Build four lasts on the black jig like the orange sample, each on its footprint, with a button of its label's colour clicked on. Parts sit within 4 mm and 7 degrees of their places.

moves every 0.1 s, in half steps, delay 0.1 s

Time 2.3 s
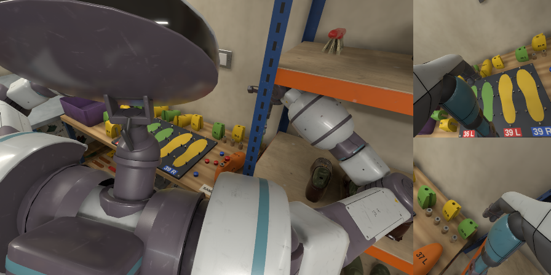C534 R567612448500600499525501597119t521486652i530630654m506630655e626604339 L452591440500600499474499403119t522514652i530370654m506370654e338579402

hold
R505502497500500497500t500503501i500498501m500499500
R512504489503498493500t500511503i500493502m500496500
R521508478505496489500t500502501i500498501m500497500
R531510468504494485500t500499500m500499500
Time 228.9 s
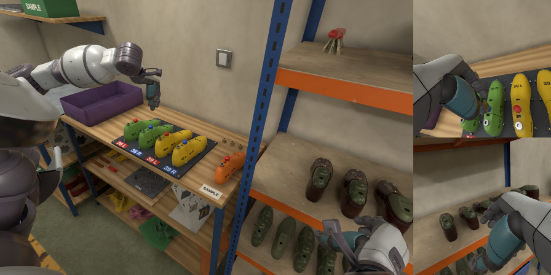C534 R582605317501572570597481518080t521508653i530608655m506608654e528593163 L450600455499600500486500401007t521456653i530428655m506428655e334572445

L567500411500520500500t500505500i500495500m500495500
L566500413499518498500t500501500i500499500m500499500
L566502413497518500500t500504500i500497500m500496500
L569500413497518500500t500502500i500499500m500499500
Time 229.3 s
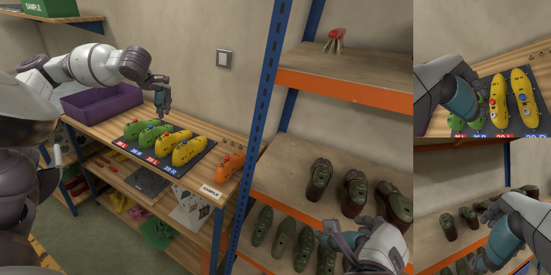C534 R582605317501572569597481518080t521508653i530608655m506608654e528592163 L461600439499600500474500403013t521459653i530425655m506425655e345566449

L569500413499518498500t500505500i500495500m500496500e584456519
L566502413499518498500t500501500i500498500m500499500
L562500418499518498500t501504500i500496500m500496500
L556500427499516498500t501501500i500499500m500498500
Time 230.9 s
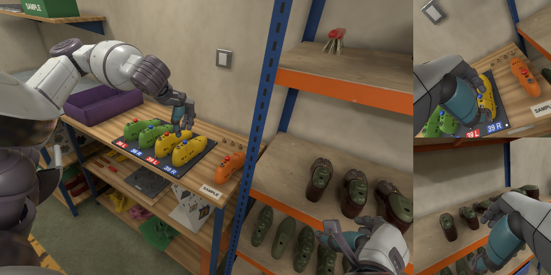C534 R582605317501572570597481518080t521508653i530608655m506608654e528592163 L483600410500600500455500411037t521471653i530413655m506413655e377552454

hold
hold
hold
hold
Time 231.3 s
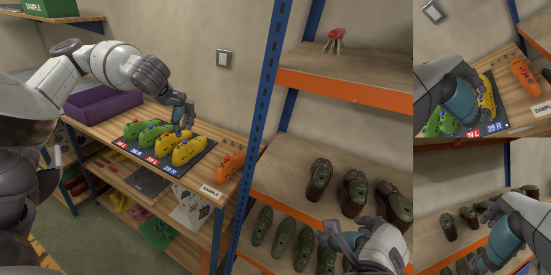C534 R582605317501572570597481518080t521508653i530608655m506608654e528592163 L483600410500600500455500411037t521471653i530413655m506413655e377552454

done
